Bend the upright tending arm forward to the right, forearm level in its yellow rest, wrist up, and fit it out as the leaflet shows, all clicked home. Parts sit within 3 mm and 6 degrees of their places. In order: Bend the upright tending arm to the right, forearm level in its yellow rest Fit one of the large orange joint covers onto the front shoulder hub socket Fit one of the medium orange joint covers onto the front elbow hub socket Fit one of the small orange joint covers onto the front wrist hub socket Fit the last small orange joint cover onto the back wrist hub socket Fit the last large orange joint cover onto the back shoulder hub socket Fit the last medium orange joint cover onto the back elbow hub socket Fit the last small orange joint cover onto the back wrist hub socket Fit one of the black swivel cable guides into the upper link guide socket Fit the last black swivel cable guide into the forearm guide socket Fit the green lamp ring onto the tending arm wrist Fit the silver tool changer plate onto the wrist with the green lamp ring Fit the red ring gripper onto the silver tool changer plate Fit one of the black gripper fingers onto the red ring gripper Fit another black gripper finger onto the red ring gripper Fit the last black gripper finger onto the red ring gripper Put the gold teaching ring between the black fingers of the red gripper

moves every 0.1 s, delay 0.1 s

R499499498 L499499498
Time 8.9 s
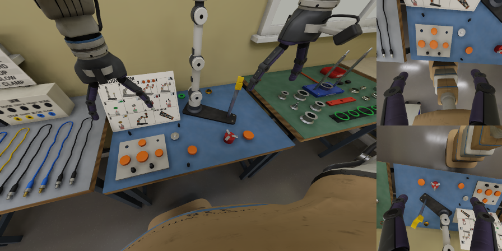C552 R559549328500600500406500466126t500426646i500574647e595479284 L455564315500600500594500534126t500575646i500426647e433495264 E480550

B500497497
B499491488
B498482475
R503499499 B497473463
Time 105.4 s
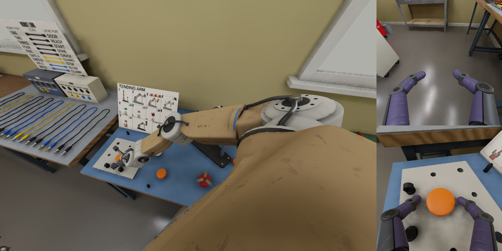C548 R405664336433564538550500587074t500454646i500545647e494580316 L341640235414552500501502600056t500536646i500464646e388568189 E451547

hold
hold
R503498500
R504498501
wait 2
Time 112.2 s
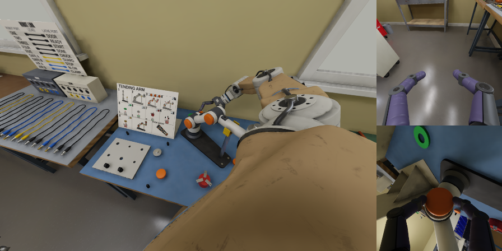C548 R523636395426566488555550433050t500467646i500534646e573557348 L341639235414552500501502600056t500536646i500464646e387568189 E451547

R496498495
R498498496500500501500
hold
hold
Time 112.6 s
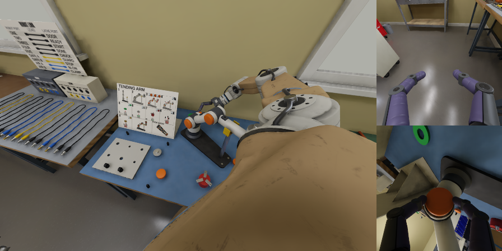C549 R522636394425565488554550433050t500467646i500534646e574557348 L341639235414552500501502600056t500536646i500464646e387568189 E451547

R500498498
hold
R499498498
R498498497
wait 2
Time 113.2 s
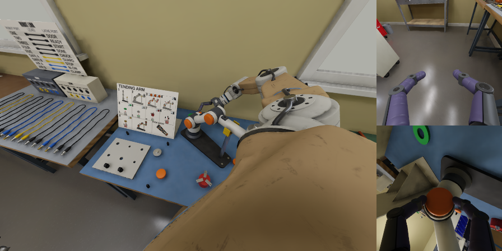C548 R522636394425565488554550433050t500467646i500534646e574557348 L341639235414552500501502600056t500536646i500464646e387568189 E451547

hold
R497498495
R495498493
R496498494
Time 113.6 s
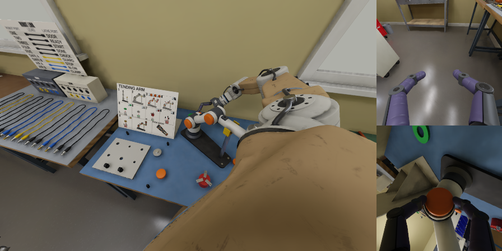C549 R521636393425565489554550433050t500467646i500534646e575556347 L341639235414552500501502600056t500536646i500464646e387568189 E451547

hold
hold
R499498497
R501498498
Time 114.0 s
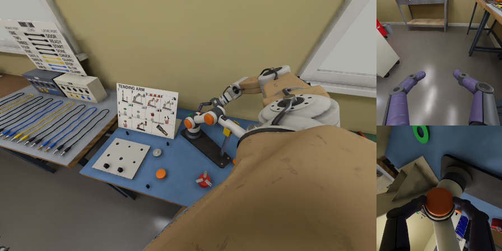C549 R521636393425565489554550433050t500467646i500534646e575556347 L341639235414552500501502600056t500536646i500464646e387568188 E451547

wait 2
R500498498
hold
Rt500520495i500472493
Rt500507499i500490499
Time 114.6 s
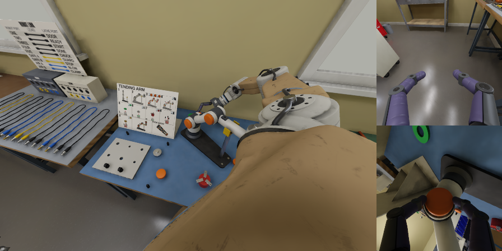C549 R521636394425565488554550433051t500467646i500534646e575556347 L341639235414552500501502600056t500536646i500464646e387568189 E451547

R501498498t500499500i500501500
Rt500497500i500503500
Rt500495500i500505500
Rt500489500i500512500
Rt500489500i500509500
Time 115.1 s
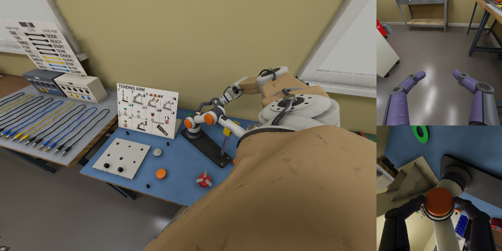C548 R522636394425565488554550433062t500460646i500539647e575556347 L341639235414552500501502600056t500536646i500464646e387568189 E451547

Rt500493500
Rt500499500
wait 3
R501497499
R504496501
R507496502
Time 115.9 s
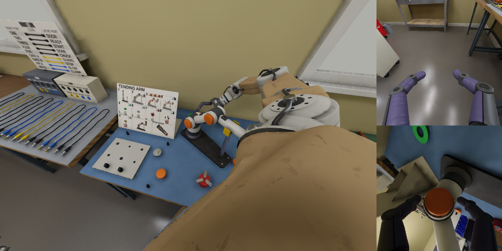C548 R522636394425565488554550433074t500454646i500545646e575556348 L341639235414552500501502600056t500536646i500464646e387568189 E451547

R509495503
R509495504
R510496505
R510496506501499500500
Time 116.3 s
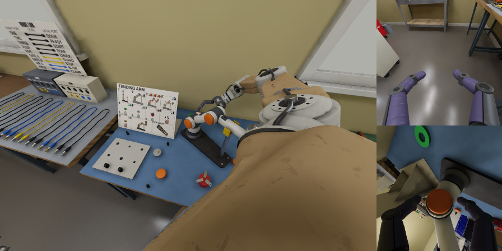C548 R526634396425565488554550433074t500454646i500545646e573557348 L341639235414552500501502600056t500536646i500464646e387568189 E451547

R503495507506495500500
R495492506510492499500
R492482503513490498500
R494471500515489498500
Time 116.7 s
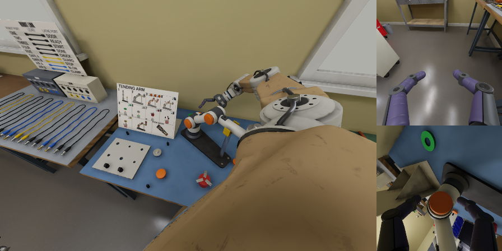C549 R526632400427567489560556443074t500454646i500545646e571554349 L341639235414552500501502600056t500536646i500464646e387568189 E451547

R495465496515488497500
R496463492515488496500
R495463489514488495500
R493465487513487495500
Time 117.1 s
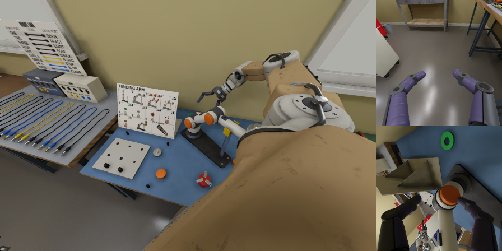C548 R524619398431572493570563468074t500454646i500545646e579542347 L341639235414552500501502600056t500536646i500464646e387568189 E451547

R491467485513487494500
R490468483514487494500
R489470481514487493500
R487473480513487493500
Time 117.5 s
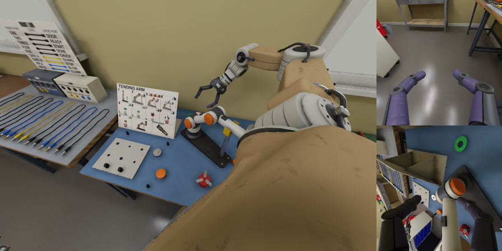C548 R521606393439579497579561495074t500454646i500545646e586540343 L341639235414552500501502600056t500536646i500464646e387568189 E451547

R485476479512488493500
R483478476513488492500
R482481473513488492500
R480485470513489491500
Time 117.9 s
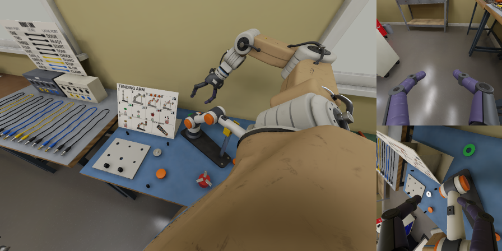C548 R514597384448586503584550520074t500454646i500545646e587539342 L341639235414552500501502600056t500536646i500464646e387568189 E451547

R476491466513489491500
R474497463512489491500
R471504459512490490500
R470511457511491490500
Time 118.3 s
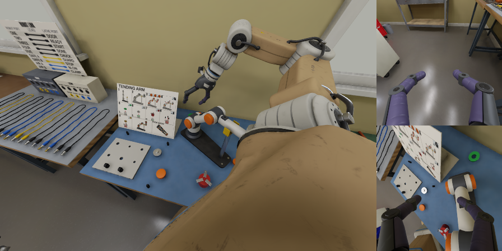C548 R504595370460590514585532542074t500454646i500545646e581534346 L341639235414552500501502600056t500536646i500464646e387568189 E451547

R470517457509492491500e453475517
R472522458508493492500
R473526459506494493500
R475530461505494494500
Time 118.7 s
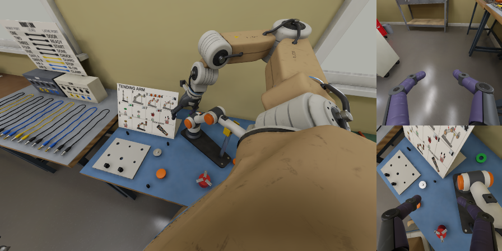C548 R492604353470593523583513555074t500454646i500545646e557525353 L341639235414552500501502600056t500536646i500464646e388568189 E451547

R476534462504495495500
R478535464503495496500
R479537466503495497500
R480538467502495497500
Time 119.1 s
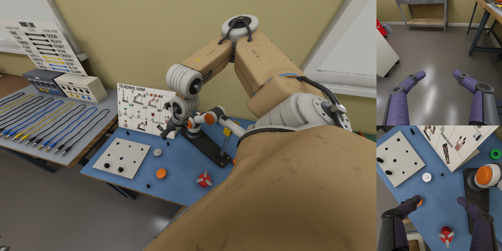C548 R482619337476593526579503561074t500454646i500545646e526529351 L341639235414552500501502600056t500536646i500464646e388568189 E451547

R481539468501496498500e447529483
R483540470501496499500e456531481
R483542470500495500500e466537480
R484542471499495500500e477541483
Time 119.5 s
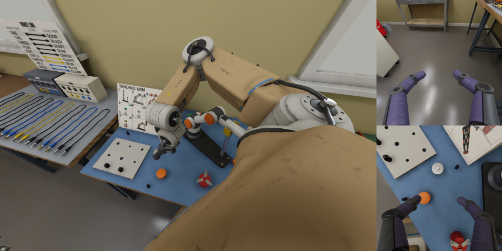C548 R474637324478594527575499566074t500454646i500545646e506543343 L341640235414552500501502600056t500536646i500464646e388568189 E451547

R486539474499495500500e485540485
R489533479499496501500e490531487
R495519488500497501500e495517493
hold
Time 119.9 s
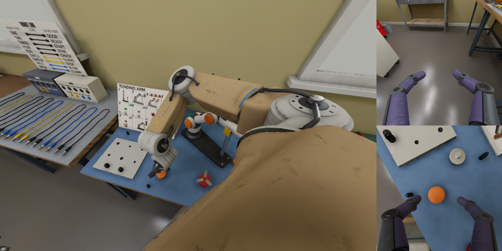C548 R468653313476594524571500571074t500454646i500545646e500556337 L341639235414552500501502600056t500536646i500464646e388568189 E451547

hold
hold
hold
hold
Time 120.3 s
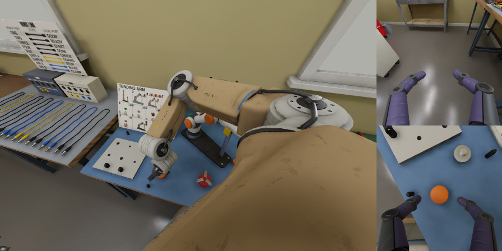C548 R467654313476594524570500571074t500454646i500545646e500556337 L341639235414552500501502600056t500536646i500464646e388568189 E451547

R501499501
R502499501
R502499501
hold
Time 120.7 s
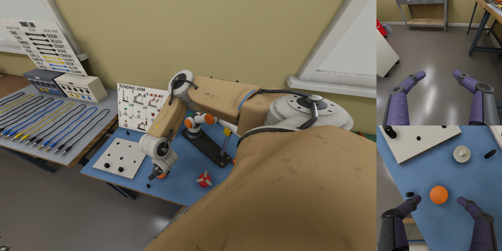C548 R468654314476594524570500571074t500454646i500545646e501556337 L341639235414552500501502600056t500536646i500464646e388568189 E451547

hold
R500507500t500503500i500496500
R498515500t500504500i500494500
R498518501t500512499i500482499
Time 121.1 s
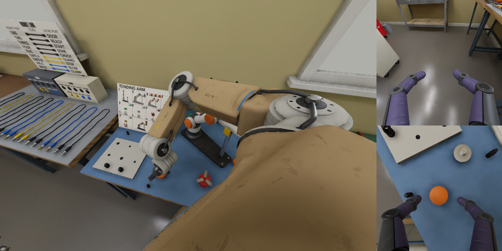C548 R467657314476594524570500571070t500456646i500543646e501558337 L341639235414552500501502600056t500536646i500464646e388568189 E451547

R499517501t500503500i500495500
R500513501i500501500
R500508501t500496500
R501503500
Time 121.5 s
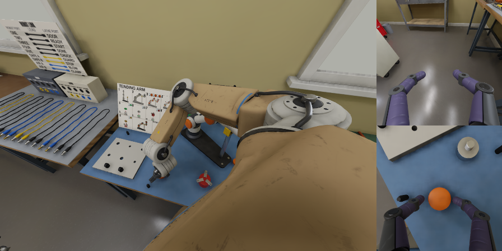C548 R466663314476594524570500571062t500460646i500538646e502562336 L341639235414552500501502600056t500536646i500464646e388568189 E451547

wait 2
R501499500
hold
Rt500505500i500495500
R501499499
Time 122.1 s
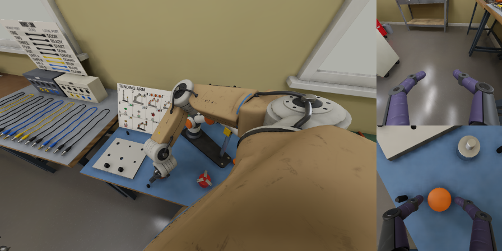C548 R466664315476594524570500571064t500459646i500540646e502563336 L341639235414552500501502600056t500536646i500464646e388568189 E451547

R501500499t500505500
Rt500505500i500495500
R501499500t500505500i500495500
Rt500505500i500495500
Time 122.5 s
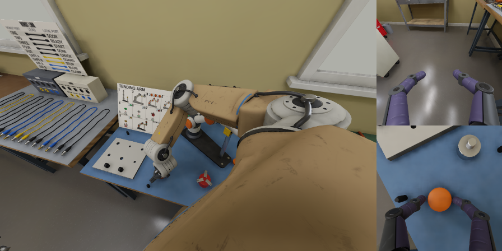C548 R466664314476594524570500571052t500465646i500534646e502563336 L341639235414552500501502600056t500536646i500464646e388568189 E451547

Rt500505500i500495500
Rt500505500i500495500
Rt500503499i500495499
Rt500512497i500481495
R501498500t500521493i500469489
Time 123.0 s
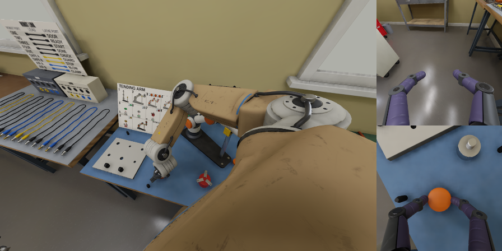C548 R466664314476594524570500571044t500470646i500531647e502563336 L341639235414552500501502600056t500536646i500464646e388568189 E451547

R501494500t500524492i500465486
R501490500499500501500t500525491i500465486
R501491500497500502500
R501495501495500503500
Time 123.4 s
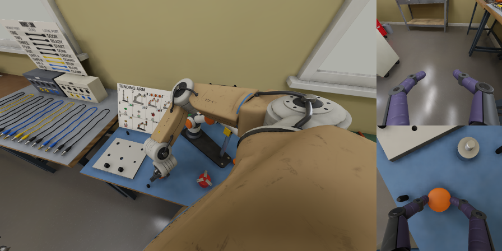C548 R466662315475594523570501571041t500471645i500529646e503561338 L341639235414552500501502600056t500536646i500464646e388568189 E451547

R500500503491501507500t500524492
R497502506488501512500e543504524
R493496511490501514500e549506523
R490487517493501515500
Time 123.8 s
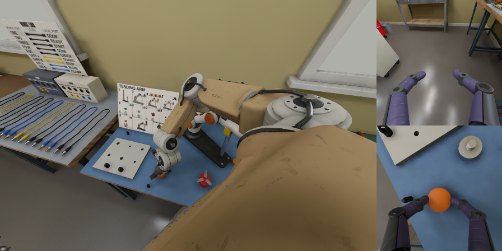C548 R465662316464593511570518569041t500471645i500529646e518562346 L341640235414552500501502600056t500536646i500464646e388568189 E451547

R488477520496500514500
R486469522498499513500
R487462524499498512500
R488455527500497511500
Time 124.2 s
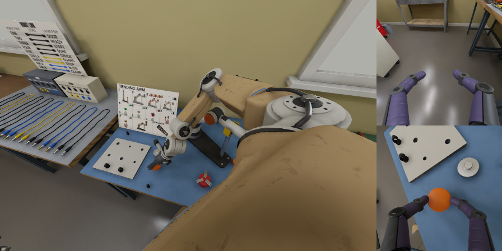C548 R458652325447585507565535568040t500472645i500528646e532557352 L341640235414552500501502600056t500536646i500464646e388568189 E451547

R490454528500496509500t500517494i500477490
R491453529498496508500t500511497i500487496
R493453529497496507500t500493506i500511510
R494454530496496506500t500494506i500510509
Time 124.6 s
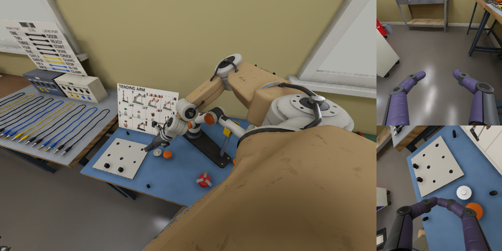C548 R454632337437577502556544570000t500491641i500502639e544546355 L341640235414552500501502600056t500536646i500464646e388568189 E451547

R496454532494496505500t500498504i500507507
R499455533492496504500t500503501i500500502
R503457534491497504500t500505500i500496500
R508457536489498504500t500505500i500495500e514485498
